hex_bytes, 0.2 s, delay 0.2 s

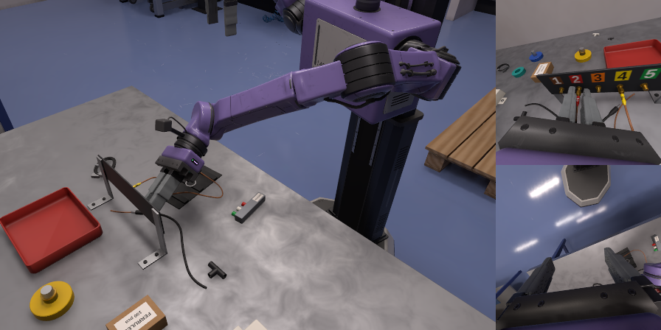R -71 342 1001, 0 100 0, 49 0 -87, 94. L -194 544 555, -51 46 -73, -64 37 67, 15. Base. Camera 623, 0 63 78, 100 1 0

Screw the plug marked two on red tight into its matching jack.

8008008008008008000008037F77FD6A27F959BFFF800800800
